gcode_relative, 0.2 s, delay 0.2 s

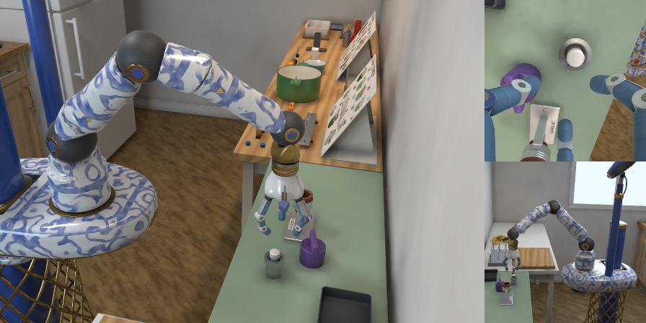R 560 -19 127, 2 -1 -100, -90 44 -2, 59, tips 0 -37 146, 33 19 146, -32 19 146. Camera 580 -925 808, -11 86 -49, 99 14 2

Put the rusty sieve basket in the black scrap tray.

G91 G1 X12.1 Y43.1 Z9.0 A0.0 B-0.1 C4.5 S60.8
